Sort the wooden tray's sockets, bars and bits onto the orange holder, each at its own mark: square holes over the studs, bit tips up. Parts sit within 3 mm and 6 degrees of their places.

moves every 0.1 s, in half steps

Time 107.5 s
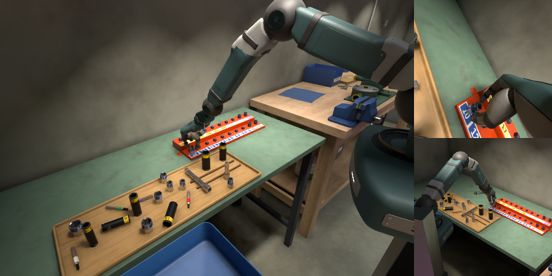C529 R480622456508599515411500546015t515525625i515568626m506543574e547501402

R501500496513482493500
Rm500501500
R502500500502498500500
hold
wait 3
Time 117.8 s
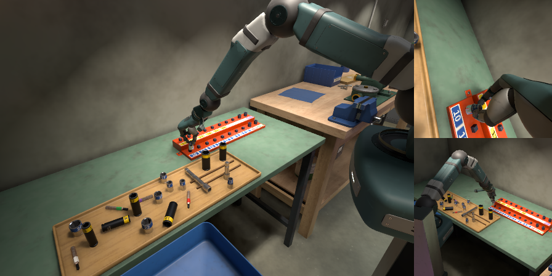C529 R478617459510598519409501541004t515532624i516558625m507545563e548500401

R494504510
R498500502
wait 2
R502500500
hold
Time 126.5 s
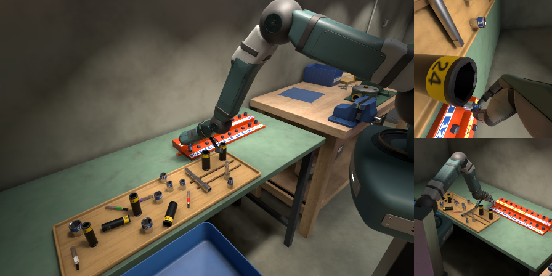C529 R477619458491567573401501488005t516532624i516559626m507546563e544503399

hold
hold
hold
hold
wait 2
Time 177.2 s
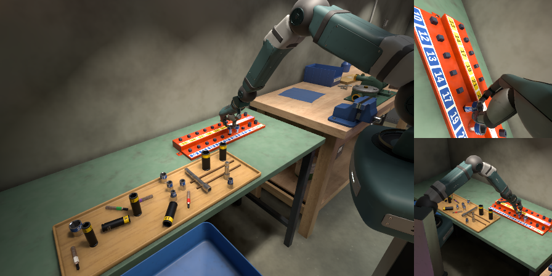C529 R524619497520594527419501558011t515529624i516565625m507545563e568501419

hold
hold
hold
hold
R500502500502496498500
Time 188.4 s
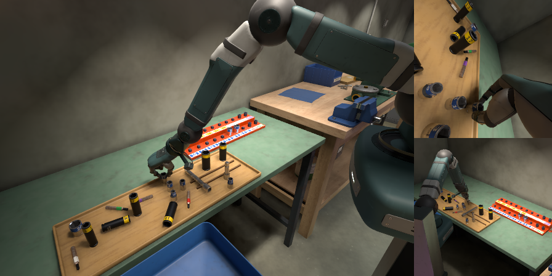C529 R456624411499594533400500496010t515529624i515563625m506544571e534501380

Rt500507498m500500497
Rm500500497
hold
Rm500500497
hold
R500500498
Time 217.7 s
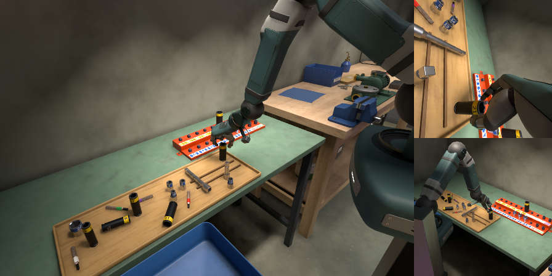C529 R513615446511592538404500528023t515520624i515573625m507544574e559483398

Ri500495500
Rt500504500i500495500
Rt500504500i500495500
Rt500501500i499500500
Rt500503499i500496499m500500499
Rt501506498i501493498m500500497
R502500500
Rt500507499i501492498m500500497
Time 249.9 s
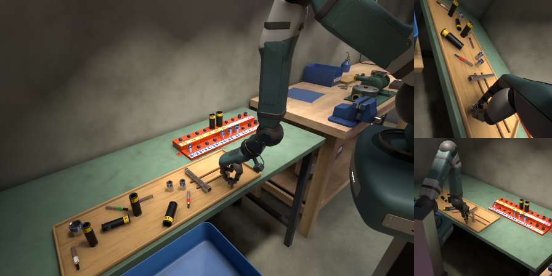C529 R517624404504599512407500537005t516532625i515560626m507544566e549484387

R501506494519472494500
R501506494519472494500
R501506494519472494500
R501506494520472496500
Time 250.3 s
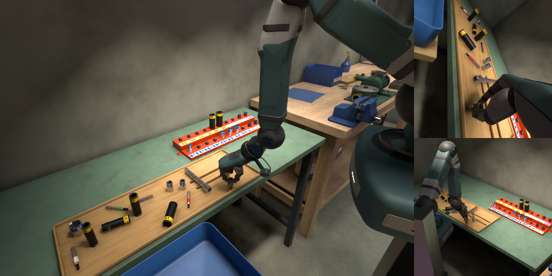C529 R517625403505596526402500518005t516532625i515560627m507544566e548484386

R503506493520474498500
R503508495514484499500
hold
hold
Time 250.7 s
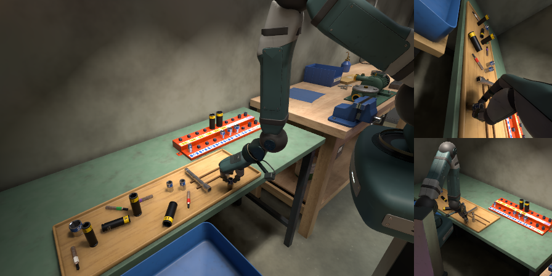C529 R517625403503594534400500509005t516532625i515560627m507544566e546486385

hold
R502484498t499512497i502487496m500501499
R500460498m500501498
R497430505t500513496m500501498
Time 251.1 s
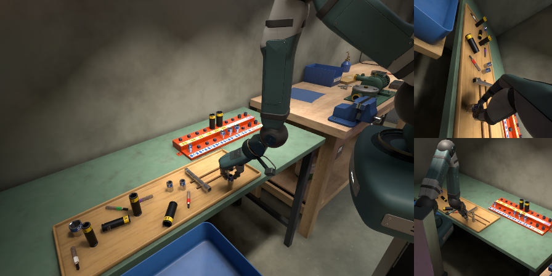C529 R517619403503594534400500509005t514532625i515560626m507545565e549482384

R493412514500504500500m500500498
R485408534498508500500t502513496
R475418555498510498500
R466440575498512498500
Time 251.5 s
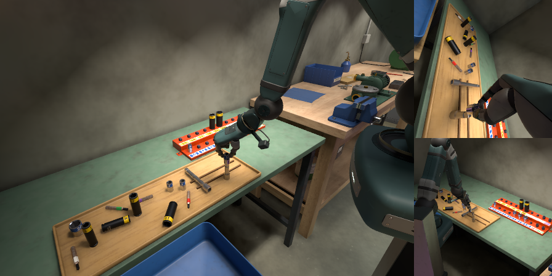C529 R513603410505594533401500513005t514532625i515560626m507545563e563468378

R458464589498514500500
R454490598498516500500
R455506600498516500500
R458516597498514502500
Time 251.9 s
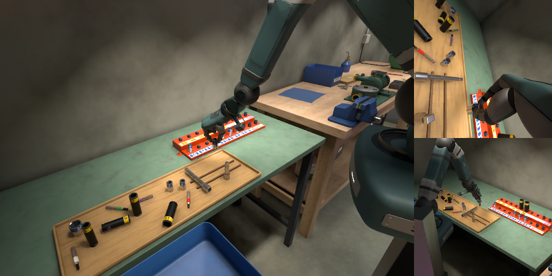C529 R502600432509595530403501526005t514532625i515560626m507545563e563470384

R461518591500512502500
R463520584500510502500
R466522579500508500500
R468524575500508500500
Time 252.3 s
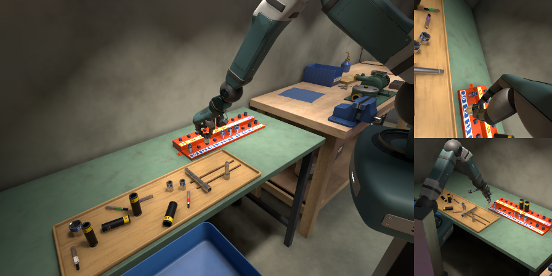C529 R494604450511595528405501532005t514532625i515560626m507545563e558480393

R467526573500508502500
R469530571500508502500
R471534564500506502500
R478540550500504502500
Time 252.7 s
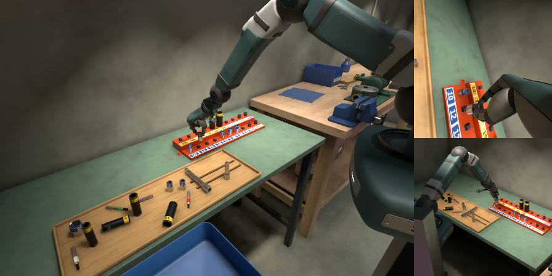C529 R487611464512596527407501537005t514532625i515560626m507545563e554491401

R487544534500504502500
R493538516
R499526504
R502512500
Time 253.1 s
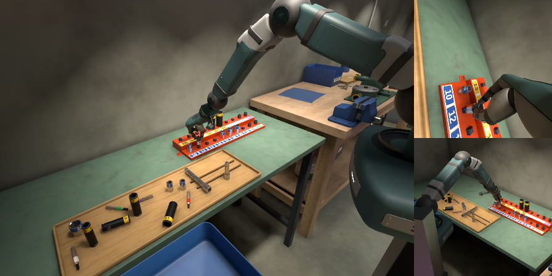C529 R486618468512596526408501538005t514532625i515560626m507545563e551500405

hold
hold
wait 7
Rt503512497
hold
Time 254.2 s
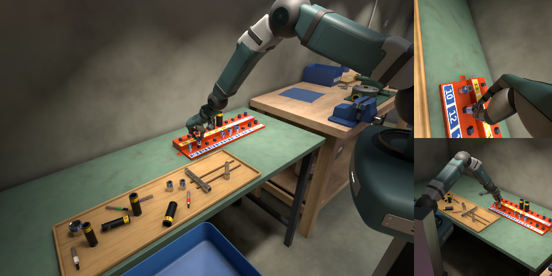C529 R486618468512596527408500538005t515532625i515560626m507545563e551500405

hold
hold
hold
hold
R503500497
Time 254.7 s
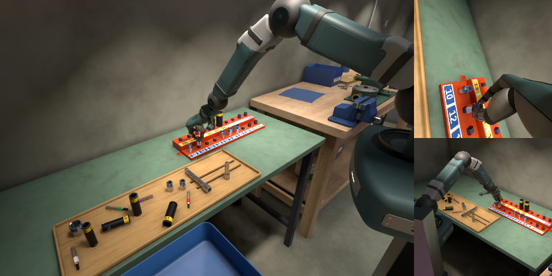C529 R486618468512596527408500538005t516532625i515560626m507545563e551500405

R503502497
R504504499
R504506499
R502508500
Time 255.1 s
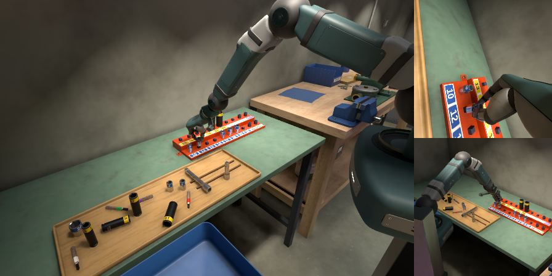C529 R486619468512596527408500538005t516532625i515560626m507545563e551500405

R502508498t500512496i502487495
hold
hold
hold
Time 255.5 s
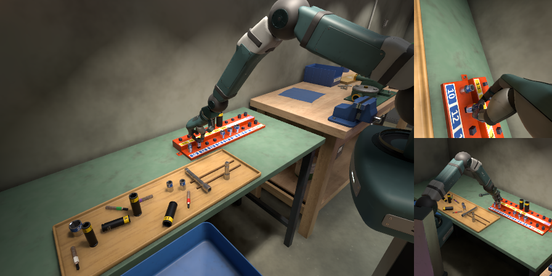C529 R486620467511596527408500538006t515531625i516559626m507545563e551501405

hold
hold
R502502500502498500500
R500502498503494497500
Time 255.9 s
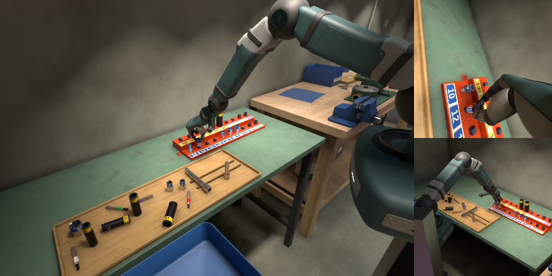C529 R486620468511595528407500537006t515531625i516559626m507545563e551501405

R501502496505492497500
R501502494508492498500
R503502493504494499500
R505502497
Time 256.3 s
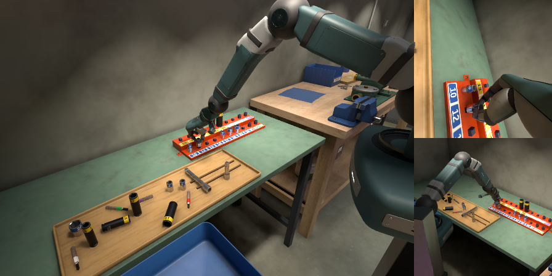C529 R486620467512594532406501533006t515531625i516559626m507545563e550501405

R507502503494506501500
R506500509491514504500
R505500511487518507500
R502502510489516505500
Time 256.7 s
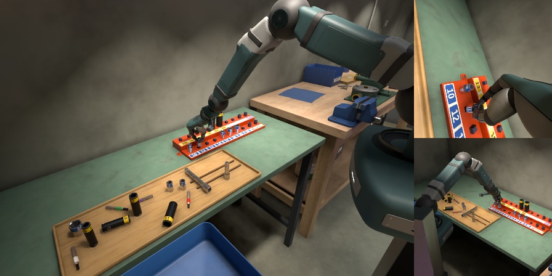C529 R487620468511596524409500542006t515531625i516559626m507545563e551501406

R501502504493510504500
R500502498498502500500
R501502496504494499500
R501504494509488496500
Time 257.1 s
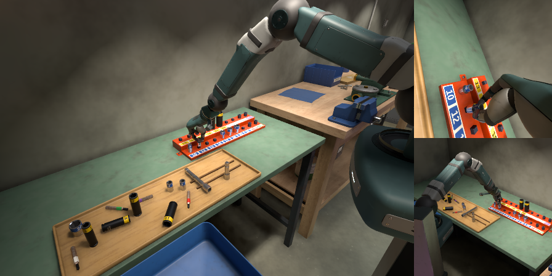C529 R486620468511596524409500542006t514531625i516559626m507545563e551501406

R501504496507490496500
hold
Rt503513497i502489497
hold
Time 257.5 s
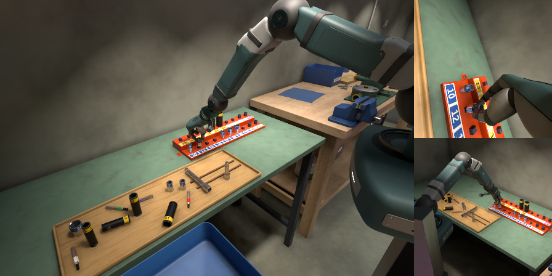C529 R486620468512596526408501539006t515531625i516559626m507545563e551501405

hold
R503496497t502512497i501490497
R505490493502498500500
R511490485t502511497i501490497
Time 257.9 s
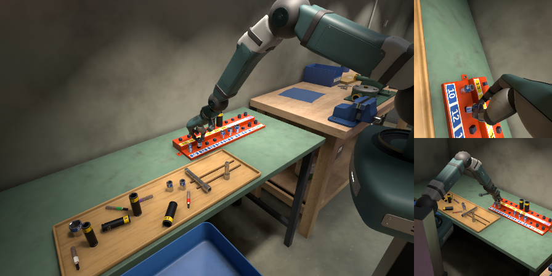C529 R487619467512596527408500538006t515531625i515559626m507545563e551500405

R518494478502496500500t501510497i501491497
R518506478502496500500
R511516485t501510498m500500501
R505520495t501509498
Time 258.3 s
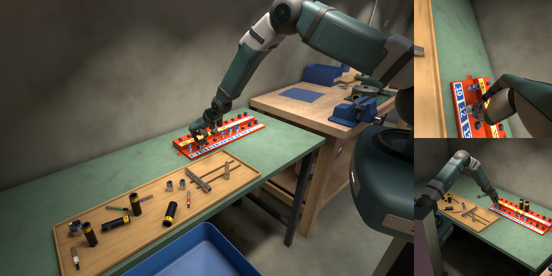C529 R489621463511595528407500537006t516531625i515560626m507545564e551498404

R504516499
R504512501493510504500
R502508502485522507500
R503504503482528510500i501492498m500500501
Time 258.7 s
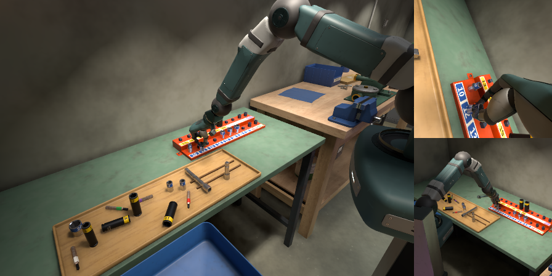C529 R489623463510597520411500546006t515531625i516559626m507545564e551500405

R503502503482528510500
R505502503482528510500
R505502503482530512500
R505502503483530514500
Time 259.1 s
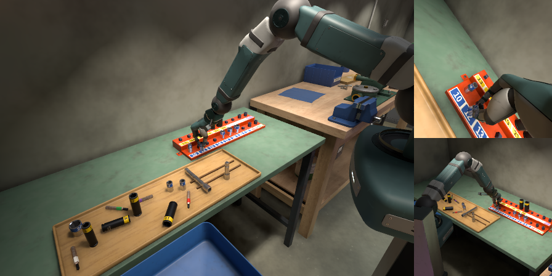C529 R489623464505600505423500564006t515532625i515560626m507545565e551501406

R505504503485530514500
R507504503487528515500
R507504503487528515500
R507504503487530515500
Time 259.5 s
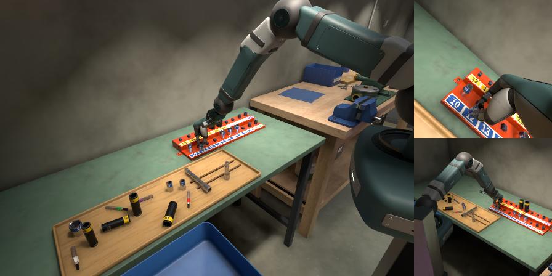C529 R489623464494600495438500578006t515532625i515560626m507545565e552501407

R508504500487528515500
R506504499492518510500
R504506499
hold
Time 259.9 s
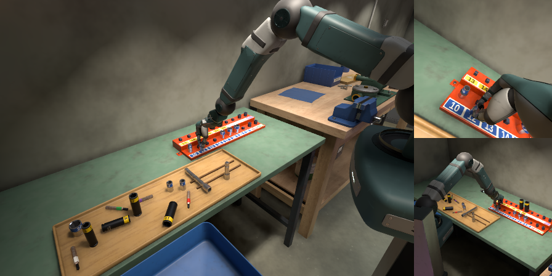C529 R490623464487599491447500585006t515532625i515560626m507545565e553501407

hold
R503490497t502511497i502490497
R503476497t502513496i502488496m500500499
R503468497i502487496
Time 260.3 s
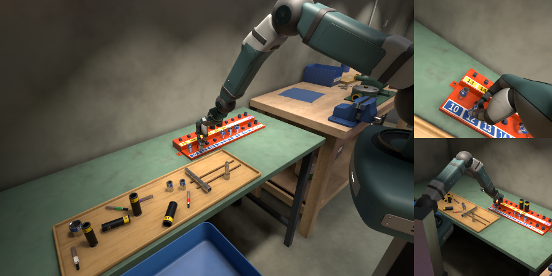C529 R490620464487599491447501585005t516532625i516560626m507545564e553499407

R504472499m500500498
R499484504502496498500
R492496512503494497500t501512497
R489502515503494495500
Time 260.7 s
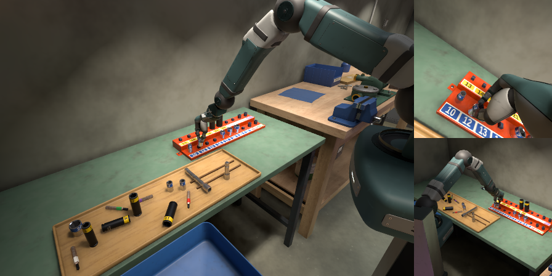C529 R489617465489599492445500583005t516532625i515560626m507545563e554497406

R487504517503494495500
R491502514503494495500
R494502510503494497500
R497500505
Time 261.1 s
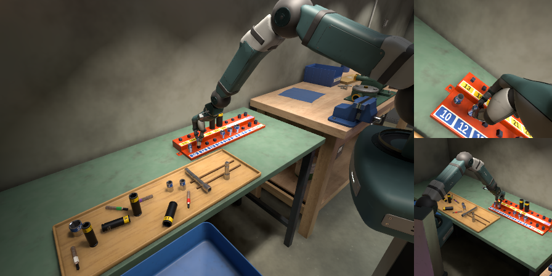C529 R487618468492599494441501581005t516532625i515560626m507545563e553500407

hold
hold
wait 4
R504500501498504502500
R504500501497508505500
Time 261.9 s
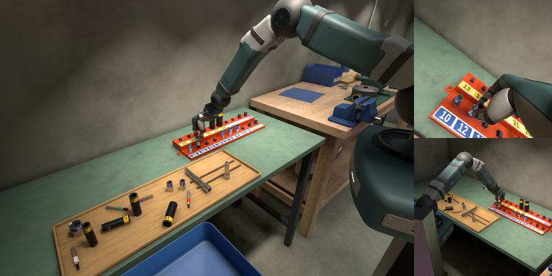C529 R487618468491599494442500581005t516532625i515560626m507545563e553501407

R504504501
R504506499
R502508500
R502508500
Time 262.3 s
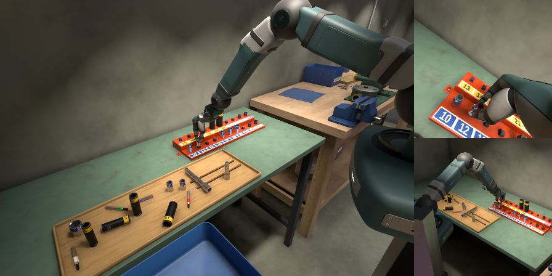C529 R487619469490599493444500583005t516532625i515560626m507545563e553501408

hold
hold
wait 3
R502504500502496498500
R500504500501494496500
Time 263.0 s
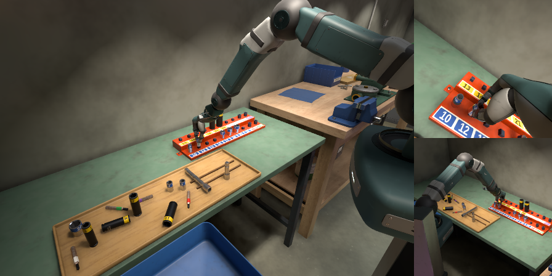C529 R487620469490599493443500582005t516532625i515559626m507545563e553502408

R497502497503492495500
R497502495503492495500
R501502494503494497500
R505502497500498500500
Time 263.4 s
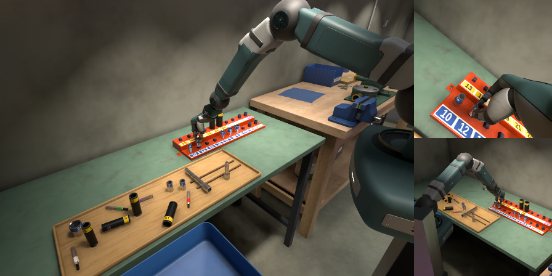C529 R486620468494600495439500579005t516532625i515560626m507545563e552502407

R508502500497506505500
R509502504495514507500
R509502504494516510500
R507502505494516510500
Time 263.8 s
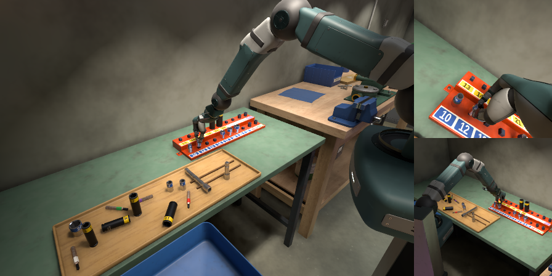C529 R487620469489599492445500584005t515532625i515560626m507545563e553502408

R505500503495510505500
R502500500
R499500496503494497500
R499500494505488493500
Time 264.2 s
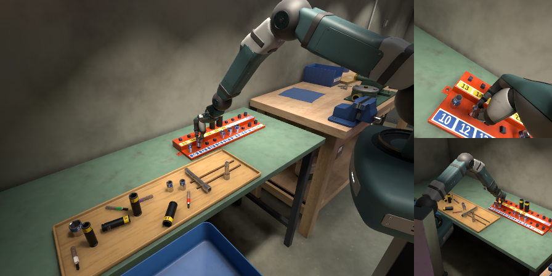C529 R487620469487599491447500585005t515532625i515560626m507545563e553502408

R499500496503490495500
R502500498502496498500
hold
hold
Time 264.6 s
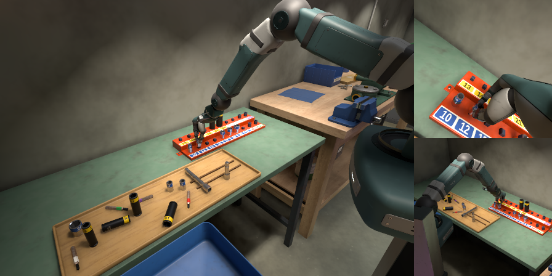C529 R487620469490599493444501583005t515532625i515560626m507545563e553502408

hold
R502506498
R502512498
R502514498
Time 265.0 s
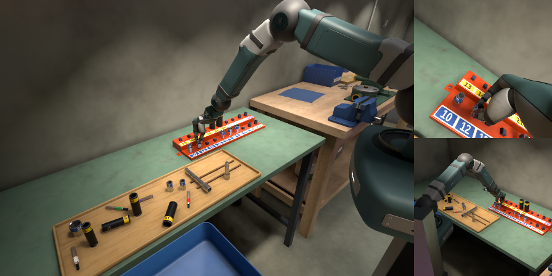C529 R487621469490599492444501583005t515532625i515560626m507545563e552503408

R502510500
R502506498
hold
hold
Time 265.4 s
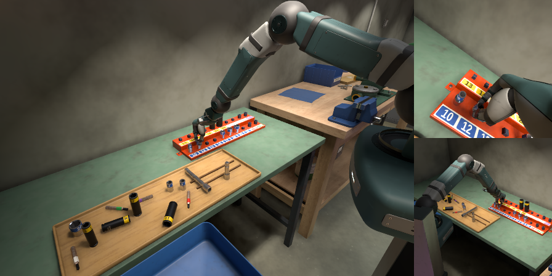C529 R486623469490599492444501583005t515532625i515560626m507545563e552504408

Rt501510498i502490497
Rt500503499i500497499
Rt500499500i500501500
Rt500497500i499503500
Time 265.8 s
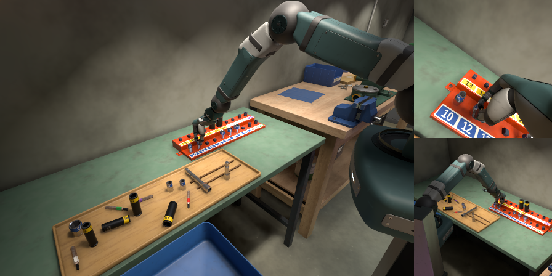C529 R486623468490599492444501583007t515531625i515561626m507545563e552504408

Rt500495500i499504500
Rt501489499i500512499m500501503
Rt500493499i500510499m500499504
Rt500497499i500505499m499499508
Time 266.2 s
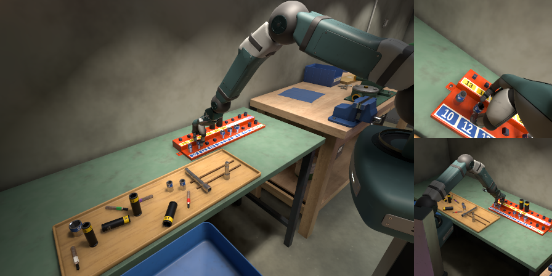C529 R487623468490599492444501583021t515522624i515572626m507544566e552504408

Rm499499508
Rt500501500
Ri500499500
Rm500500502
R502496500
